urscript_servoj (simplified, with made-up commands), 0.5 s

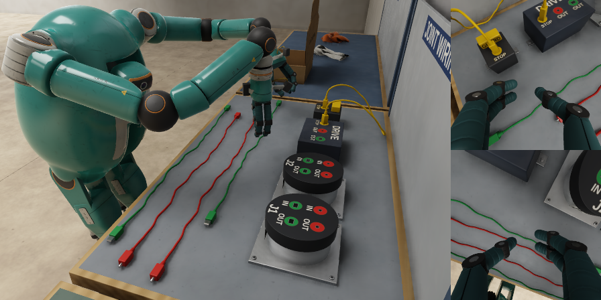R joints 80 15 -32 71 55 -115 116, 529 -5 117, 1 5 -100, 46 -89 -4, 29, tips 0 -24 145, 12 22 146, -12 22 146. L joints 45 75 -26 104 78 -67 88, 543 329 113, 49 -25 -84, -57 -82 -9, 28, tips 0 23 145, 12 -22 147, -12 -22 147. Torso joints 476. Base. Camera 719 -854 539, -28 82 -49, 95 32 -1
right: servoj([1.3948, 0.2592, -0.5648, 1.2327, 0.9554, -2.0033, 2.0317])
right: rq_move(197)
right: set_thumb([0.000, -0.024, 0.145])
right: set_index([0.012, 0.022, 0.146])
right: set_middle([-0.012, 0.022, 0.146])
left: servoj([0.7885, 1.3093, -0.4571, 1.8225, 1.3583, -1.1619, 1.5409])
left: rq_move(198)
left: set_thumb([0.000, 0.023, 0.145])
left: set_index([0.012, -0.022, 0.147])
left: set_middle([-0.012, -0.022, 0.147])
set_torso([0.476])
set_base([0.000, 0.000, 0.0000])

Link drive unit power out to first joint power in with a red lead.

right: servoj([1.4628, 0.6822, -0.9299, 1.3396, 1.4783, -1.9382, 1.9057])
right: set_thumb([0.000, -0.023, 0.145])
left: servoj([0.9968, 1.2520, -0.5866, 1.7450, 1.4595, -1.4770, 1.3071])
left: rq_move(197)
left: set_index([0.012, -0.023, 0.147])
